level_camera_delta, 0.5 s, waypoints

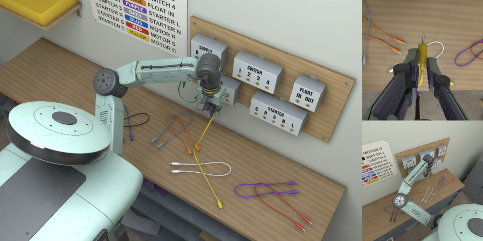R 106 1122 967, 14 99 10, 83 -6 -55, 11. Base. Camera 1410, -1 77 64, 100 1 0

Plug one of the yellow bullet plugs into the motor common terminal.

R520530549504500505489 B500500500
